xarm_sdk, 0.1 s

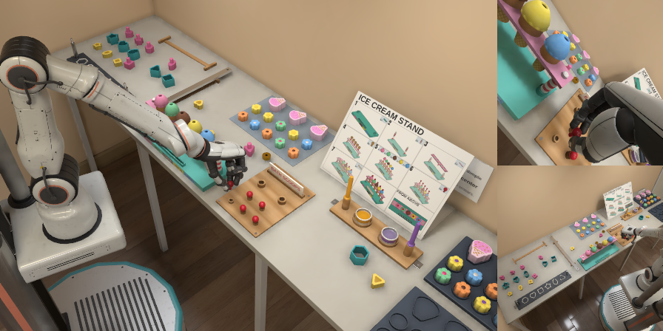R 540 -65 99, 13 -25 -96, 90 44 1, 12, tips 21 48 177, 34 81 179, 9 82 178, -14 59 85, -31 57 77. Base. Camera 152 -1036 1204, 30 64 -70, 90 -43 0
arm.set_servo_cartesian([539.9, -64.8, 99.2, 179.4, 16.2, 115.9])
arm.set_gripper_position(78)
arm.move_thumb(20.9, 47.7, 177.0)
arm.move_index(34.4, 80.9, 178.7)
arm.move_middle(9.2, 82.0, 177.6)
arm.move_ring(-14.1, 58.8, 85.1)
arm.move_little(-30.6, 57.4, 76.9)
base.move(0.0, 0.0, 0.0)

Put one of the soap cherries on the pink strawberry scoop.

arm.set_servo_cartesian([539.0, -58.8, 130.2, 179.6, 16.1, 115.9])
arm.set_gripper_position(0)
arm.move_thumb(22.4, 54.5, 175.3)
arm.move_index(32.8, 74.9, 176.7)
arm.move_middle(9.1, 80.8, 177.4)
arm.move_ring(-14.3, 59.1, 84.9)
arm.move_little(-30.3, 57.3, 76.5)
base.move(0.0, -0.1, 0.0)
